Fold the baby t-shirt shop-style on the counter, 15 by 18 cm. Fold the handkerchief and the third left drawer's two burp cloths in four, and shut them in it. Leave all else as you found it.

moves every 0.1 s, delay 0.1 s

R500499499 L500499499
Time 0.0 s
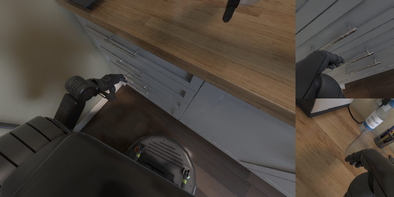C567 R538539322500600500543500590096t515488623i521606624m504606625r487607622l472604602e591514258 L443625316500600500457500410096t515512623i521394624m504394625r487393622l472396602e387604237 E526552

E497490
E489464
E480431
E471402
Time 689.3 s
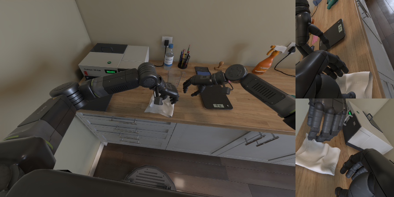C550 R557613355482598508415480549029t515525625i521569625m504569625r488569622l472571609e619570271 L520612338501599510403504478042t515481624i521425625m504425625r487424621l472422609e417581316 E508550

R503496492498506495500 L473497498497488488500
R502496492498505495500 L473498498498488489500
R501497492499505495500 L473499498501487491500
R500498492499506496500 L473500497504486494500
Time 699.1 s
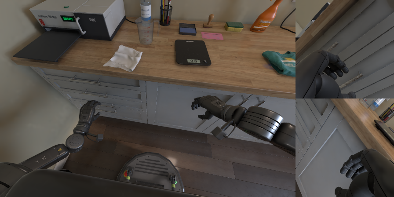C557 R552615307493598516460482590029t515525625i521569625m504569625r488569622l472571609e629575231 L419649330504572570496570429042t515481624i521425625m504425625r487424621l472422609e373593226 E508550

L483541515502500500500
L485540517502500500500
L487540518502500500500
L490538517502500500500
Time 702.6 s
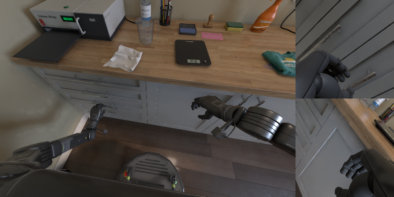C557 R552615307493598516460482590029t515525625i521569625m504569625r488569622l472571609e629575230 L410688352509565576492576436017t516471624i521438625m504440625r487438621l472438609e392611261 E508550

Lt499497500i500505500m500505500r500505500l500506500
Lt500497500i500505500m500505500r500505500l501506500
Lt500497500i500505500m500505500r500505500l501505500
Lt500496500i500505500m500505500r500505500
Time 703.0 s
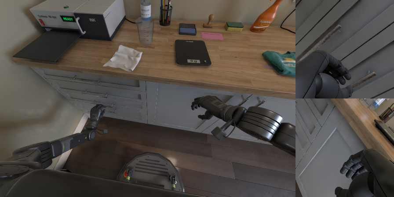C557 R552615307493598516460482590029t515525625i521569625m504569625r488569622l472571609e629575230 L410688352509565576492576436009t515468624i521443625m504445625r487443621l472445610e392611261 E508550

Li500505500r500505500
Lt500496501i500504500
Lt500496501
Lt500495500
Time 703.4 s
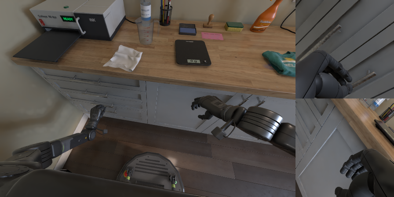C557 R552615307493598516460482590029t515525625i521569625m504569625r488569622l472571609e629575230 L410688352509565576492576436000t515463625i521449626m504450625r487449621l473447609e392611261 E508550

Lt500494500
Lt501488496i499507498m500503499
Lt503473487i498515493m501507496
Lt503475488
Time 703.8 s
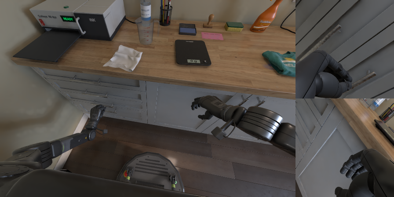C557 R552615307493598516460482590029t515525625i521569625m504569625r488569622l472571609e629575230 L410688352509565576492576436000t514457624i520449626m504451625r487449621l473447609e392611261 E508550

Lt503480491i500513494m500505497
Lt503487494i503510496m500503498
Lt502496498i503505499m499500500
Lt501501499i501502499m500499500
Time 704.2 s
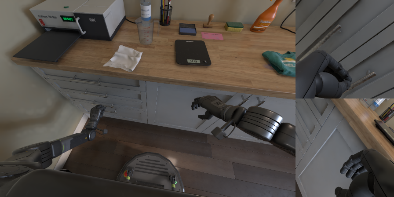C557 R552615307493598516460482590029t515525625i521569625m504569625r488569622l472571609e629575230 L410688352509565576492576436000t514456623i521449626m504451624r487449621l473447609e392611261 E508550

Li500502499
hold
hold
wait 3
L500499501498499500500t501499500i500496501m500499501r500498500l499498500
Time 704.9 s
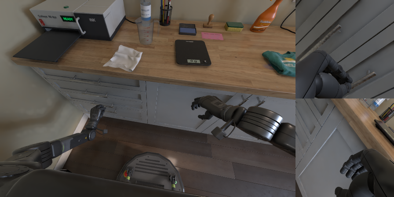C557 R552615307493598516460482590029t515525625i521569625m504569625r488569622l472571609e629575230 L410688352509565576492576436000t514460623i521452625m504450624r487449621l473447609e392611261 E508550

L501499502496498500500t500507500i501488502m500491501r500491501l499491501
L502499502495497501500t500515501i501481503m500484501r500483500l499487500
L503499502494497501500t501517500i501480501m500485499r500487500l501488500
L503498503493497501500t501511500i500484499m500488500r500490500l501491499
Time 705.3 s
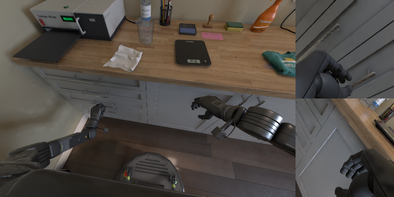C557 R552615307493598516460482590029t515525625i521569625m504569625r488569622l472571609e629575230 L410688352506570572494572431021t514473624i522437629m504436625r487435622l472435610e390609260 E508550

L502497504493497500500r500494500l501492499
L503498504493497500500
L503498503493497501500i500499499l500497500
L502499502494497501500t500500501
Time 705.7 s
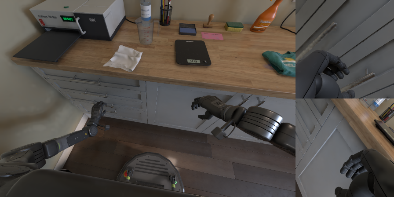C557 R552615307493598516460482590029t515525625i521569625m504569625r488569622l472571609e629575230 L411687354503576565497565424033t515478624i522429626m504430625r487429622l473427609e387607259 E508550

L502499502496498500500t500499501i499501500
L501499501498499500500
L501498501499500500500
L500499500
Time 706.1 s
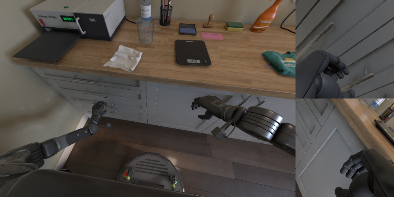C557 R552615307493598516460482590029t515525625i521569625m504569625r488569622l472571609e629575230 L411687354501579561498561421032t515477625i521430626m504430625r487429622l473427609e387607259 E508550

hold
hold
L500502503
L500505505
L501509507
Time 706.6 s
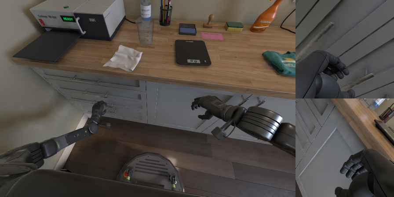C557 R552615307493598516460482590029t515525625i521569625m504569625r488569622l472571609e629575230 L411688355501579561498561421032t515477625i521430626m504430625r487429622l473427609e388608260 E508550

L500510509
L500511510
L500511509
L501509508
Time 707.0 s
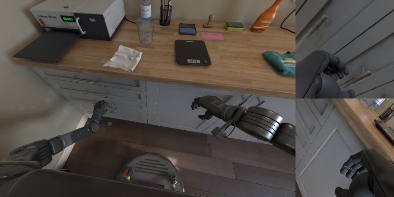C557 R552615307493598516460482590029t515525625i521569625m504569625r488569622l472571609e629575230 L411692358502579561498561421032t515477625i521430626m504430625r487429622l473427609e393611263 E508550

L500507506
L500504504
L500501501
hold
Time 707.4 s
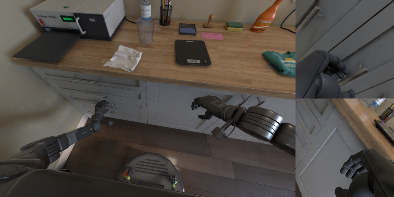C557 R552615307493598516460482590029t515525625i521569625m504569625r488569622l472571609e629575230 L411695360501579561498561421032t515477625i521430626m504430625r487429622l473427609e396612265 E508550

hold
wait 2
Lt500497500i500504500m500503500r500503500l500503500
Lt500494500i500507500m500505500r500505500l500505500
Li500507500m500505500r500505500l500505500
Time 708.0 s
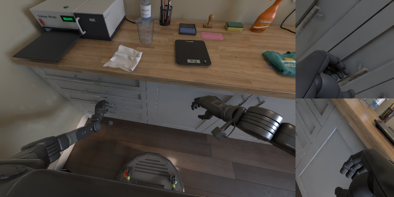C557 R552615307493598516460482590029t515525625i521569625m504569625r488569622l472571609e629575230 L412695360501579561498561421029t515475625i521432626m504432625r487430622l473429609e396612265 E508550

Lt500495500i500507500m500505500r500505500l500505500
Lt500495500i500507500m500505500r500505500l500505500
Li500507500m500505500r500501500l500505500
Lt500495500i500507500m500506500l500505500
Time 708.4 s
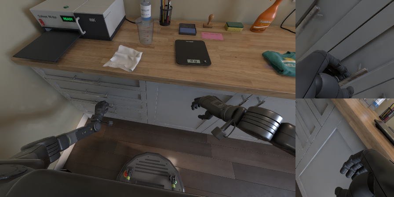C557 R552615307493598516460482590029t515525625i521569625m504569625r488569622l472571609e629575230 L412695360501579561498561421014t515469625i521441626m504438626r487435622l472436609e396612265 E508550

Lt500495500i500503499m500500499l500505500
Lt500495500m500499499l500505500
Lt500495500l500505500
Lt500495500l500505500
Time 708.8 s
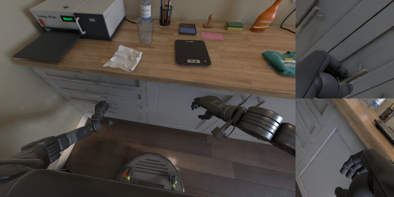C557 R552615307493598516460482590029t515525625i521569625m504569625r488569622l472571609e629575230 L412695360501579561498561421008t515463625i521442626m504438625r487435622l472442609e396612265 E508550

Lt500495500l500505500
Lt500492497i500507498m500503499r500502499l500501500
Lt503476489i499516494m501507497r501505499l500499500
Lt505463478i499524489m501512495r501507498
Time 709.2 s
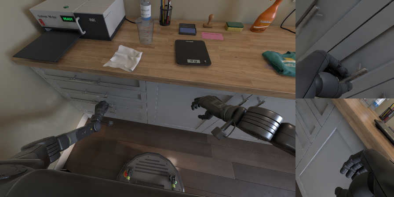C557 R552615307493598516460482590029t515525625i521569625m504569625r488569622l472571609e629575230 L412695360501579561498561421004t515459624i521443626m504438625r487435622l472446609e396612265 E508550

Lt506461475i498525487m501512494
Li499526488m500512495r500507498l501500500
Lt506462476i499525488
hold
hold
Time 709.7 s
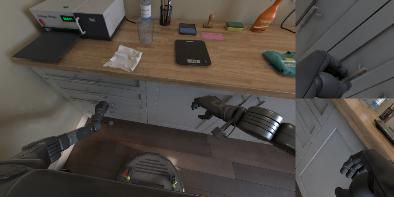C557 R552615307493598516460482590029t515525625i521569625m504569625r488569622l472571609e629575230 L412695360500579561497561421001t515458624i521444626m503439625r487436622l472446609e396612265 E508550

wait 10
L500498498
L499498497
L499498495
L498498493
L498498491
L498498490500500499500
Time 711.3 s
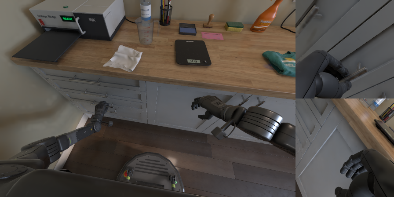C557 R552615306493598516460482590029t515525625i521569625m504569625r488569622l472571609e629575230 L411695359501579562497562421001t515458623i522444626m503439625r487435622l472446609e396612264 E508550

L498498488t506463477i498526487m501513494r501508497l501501500
L498498487t506462476i498525488m501512495r501507498l501500500
L497498486
L497498487
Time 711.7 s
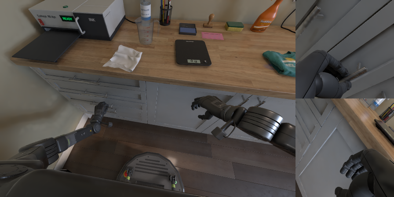C557 R552615306493598516460482590029t515525625i521569625m504569625r488569622l472571609e629575230 L411695357501579562497562421002t515458623i520443626m504439625r487435622l472446609e394612262 E508550

L498498489
L498498491
L498498493
L498498493
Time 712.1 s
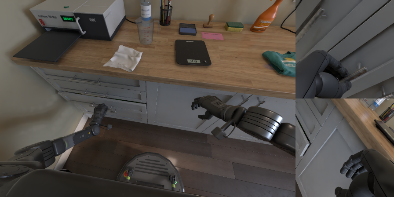C557 R552615307493598516460482590029t515525625i521569625m504569625r488569622l472571609e629575230 L410695354500579562497562421001t515458624i520444626m504440625r488435622l472446609e393611261 E508550

L498498493
L498498493
hold
hold
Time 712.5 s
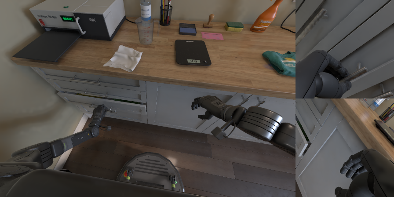C557 R552615307493598516460482590029t515525625i521569625m504569625r488569622l472571609e629575230 L410695352500579562497562421001t515458624i520444626m504440625r488435622l472446609e392611260 E508550

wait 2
L499499497
L498499494
L497499489
L496498485
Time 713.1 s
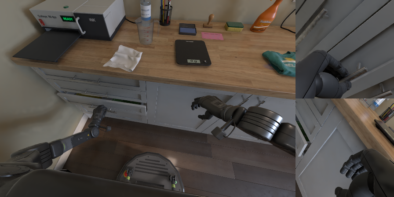C557 R552615307493598516460482590029t515525625i521569625m504569625r488569622l472571609e629575230 L410695351500579562497562421001t515458623i520444626m504439625r488435622l472446609e391611259 E508550

L496498482
L495499481
L495499480
L495498479
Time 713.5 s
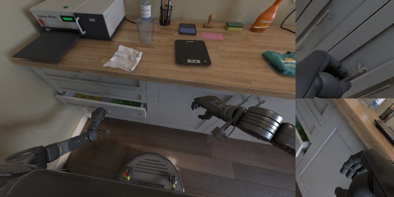C557 R552615307493598516460482590029t515525625i521569625m504569625r488569622l472571609e629575230 L409695344500579562497562421001t515458623i520444626m504440625r488435622l472446609e388609255 E508550

L495498479
L495498480
L495499480
L494499480
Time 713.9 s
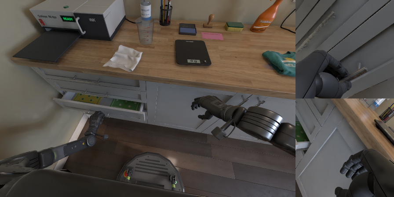C557 R552615307493598516460482590029t515525625i521569625m504569625r488569622l472571609e629575230 L407695337501579562497562421001t515458624i520444626m504440625r488435622l472446609e385608251 E508550

L494498480
L494498479
L494499480
L494499480
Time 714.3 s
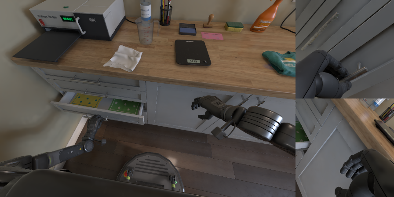C557 R552615307493598516460482590029t515525625i521569625m504569625r488569622l472571609e629575230 L406695329501579562497562421001t515458624i520444626m504440625r488435622l472446609e383606247 E508550

L494499480
L494498480
L494498480
L493499480
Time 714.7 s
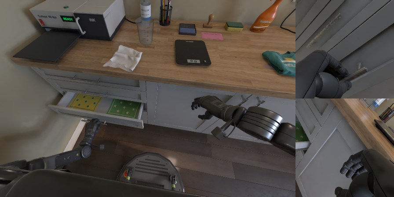C557 R552615307493598516460482590029t515525625i521569625m504569625r488569622l472571609e629575230 L404695322501579562497562421001t515458624i520444626m504440625r488436622l472446609e381604244 E508550

L493499480
L493499480
L493498480
L493498480
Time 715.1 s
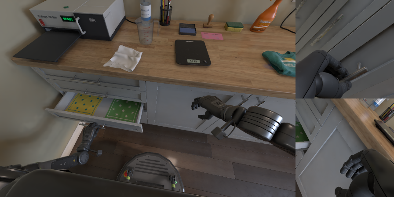C557 R552615307493598516460482590029t515525625i521569625m504569625r488569622l472571609e629575230 L403695314501579562497562422001t515458624i520444626m504440625r488435622l472446609e379603241 E508550

L493499481
L494499483
L494499486
L495499489
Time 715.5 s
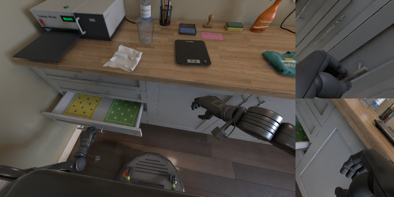C557 R552615307493598516460482590029t515525625i521569625m504569625r488569622l472571609e629575231 L401695307501579562497562422001t516458624i520444626m504440625r488436622l472446609e378602238 E508550

L495499493
hold
hold
hold
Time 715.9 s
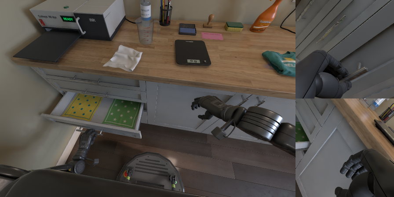C557 R552615307493598516460482590029t515525625i521569625m504569625r488569622l472571609e629575231 L401695305501579562497562421001t516458624i520444626m504440625r488436622l472446609e378602238 E508550

hold
L496499497
L496499495
L495499493
L495498493
L495498493500500500500
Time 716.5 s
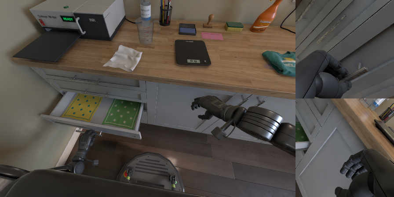C557 R552615307493598516460482590029t515525625i521569625m504569625r488569622l472571609e629575231 L401695303501579562497562421001t516458624i520444626m504440625r488436622l472446609e378601237 E508550

L496499493
L496498494
L496498493
L496498493
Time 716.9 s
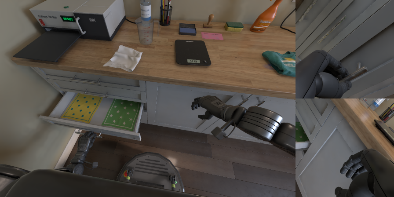C557 R552615307493598516460482590029t515525625i521569625m504569625r488569622l472571609e629575230 L400695301500578562496562422001t516458623i520444626m504440625r488436622l472446609e378601236 E508550

L496498493
L496498493
L496498493
L496498493
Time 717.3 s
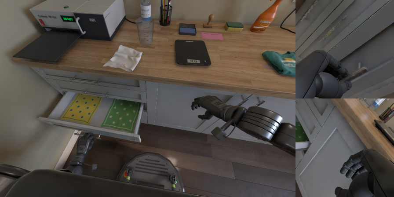C557 R552615307493598516460482590029t515525625i521569625m504569625r488569622l472571609e629575230 L400695298500578562496562422001t516458623i520444626m504440625r488436622l472446609e377601235 E508550

L496498493
L496498494
L496498493
L496498493
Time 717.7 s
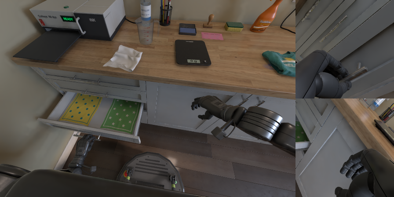C557 R552615307493598516460482590029t515525625i521569625m504569625r488569622l472571609e629575230 L399695296500578562496562422001t516458623i520444626m504440625r488436622l472446609e377600234 E508550

L496498493
L496498493
L496498493
L496498493
